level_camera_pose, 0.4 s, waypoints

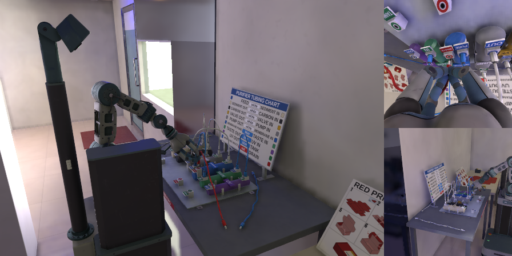R 8 586 1278, 66 75 2, 48 -44 76, 4, tips 0 -9 159, 10 0 160, 0 14 158, -13 0 158. Base. Camera 728, -1 32 95, 100 2 0
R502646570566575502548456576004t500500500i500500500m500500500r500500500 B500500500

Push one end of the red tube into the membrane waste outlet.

R502649570569573498546459579000t500509495i486500493m500490494r509500495 B499500500
